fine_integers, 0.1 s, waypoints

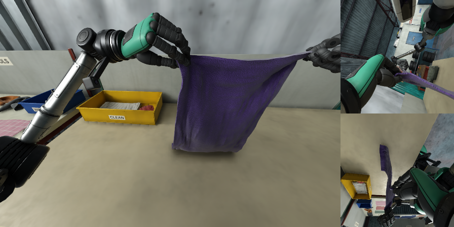R 448 -251 1233, 37 89 -28, -32 -17 -93, 0, tips 14 41 124, 23 50 126, 3 50 126, -13 47 122, -28 49 110. L 442 8 1220, 19 -88 -43, 63 45 -64, 0, tips 14 -36 125, 19 -53 126, 4 -50 126, -13 -47 122, -28 -49 110. Base. Head 6 24. Camera 171 9 1267, 82 9 -56, 10 -100 -2
44788,-25148,123321,-17698,5724,-1114,0,1428,4077,12432,2280,5039,12570,303,4959,12574,-1270,4697,12182,-2768,4884,10956,44241,779,122036,6465,21992,-12729,32,1394,-3617,12514,1928,-5294,12615,442,-5004,12585,-1250,-4722,12200,-2799,-4905,10961,0,0,0,977,4214

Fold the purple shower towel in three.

41375,-25185,119678,-17922,5534,-772,0,1724,6176,11558,1973,3681,11978,403,4480,12340,-1270,4691,12183,-2750,4966,10952,40752,786,118282,5859,22409,-12516,0,1703,-5971,11531,1942,-3828,12027,441,-4285,12210,-1247,-4704,12192,-2790,-4902,10961,0,-55,0,960,4261
